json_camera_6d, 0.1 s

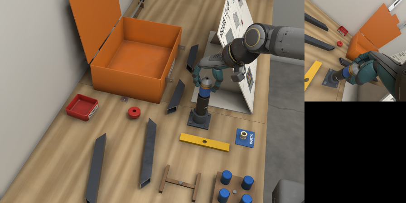R 148 -45 894, -1 70 71, -81 -42 40, 33, tips 13 17 105, 21 63 105, 5 62 105. Base. Camera 1608, 3 -70 -71
{"arm": {"position": [0.148, -0.045, 0.894], "rotation": [-0.584, 0.573, -0.575, -0.811, -0.424, 0.402], "gripper": 0.033, "thumb": [0.013, 0.017, 0.105], "index": [0.021, 0.063, 0.105], "middle": [0.005, 0.062, 0.105]}, "base": [0.000, 0.000, 0.000]}

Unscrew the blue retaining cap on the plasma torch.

{"arm": {"position": [0.147, -0.044, 0.893], "rotation": [-0.841, 0.371, -0.395, -0.541, -0.608, 0.582], "gripper": 0.038, "thumb": [0.013, 0.014, 0.105], "index": [0.020, 0.065, 0.105], "middle": [0.005, 0.064, 0.105]}, "base": [0.000, 0.000, 0.000]}
